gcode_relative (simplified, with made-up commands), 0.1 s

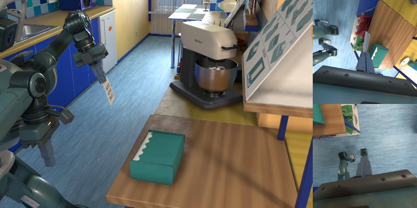R 293 -213 182, 10 1 -99, 1 -100 -1, 0. L 319 202 248, 37 0 -93, 93 -1 37, 0. Base. Camera 632 -848 658, -10 90 -42, 99 11 1

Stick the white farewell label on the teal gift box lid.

M100 (base) 0.4 -6.9 0.2
